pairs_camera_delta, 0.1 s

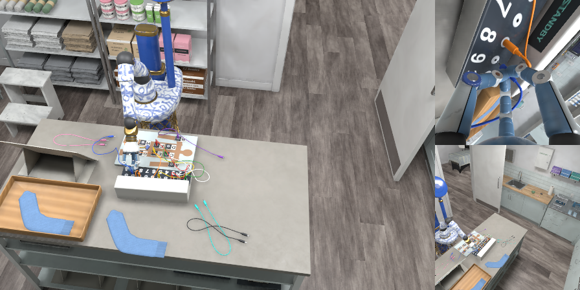R -460 130 2111, 1 100 6, -2 6 -100, 1, tips 0 -6 143, 10 1 144, -10 1 144. Base. Camera 1796, 1 -65 -76

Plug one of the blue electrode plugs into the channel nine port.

position x=+0 y=+2 z=+2 grip=+17 thumb thumb_x=+0 thumb_y=+16 thumb_z=-11 index index_x=-28 index_y=-11 index_z=-21 middle middle_x=+28 middle_y=-10 middle_z=-21 | base forward=+0 left=+0 turn_left=+0.0
